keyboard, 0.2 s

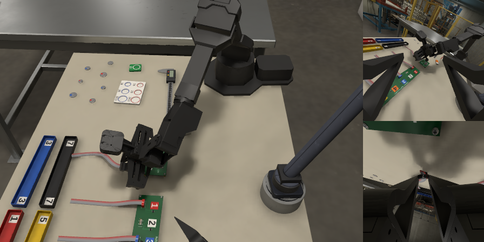R -160 697 513, -60 74 31, -10 31 -94, 16. L -37 527 241, -41 12 90, 82 -38 43, 66. Camera 731, -1 72 69, 100 1 0

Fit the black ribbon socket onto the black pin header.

R> d1 i9 q13 l5 x10
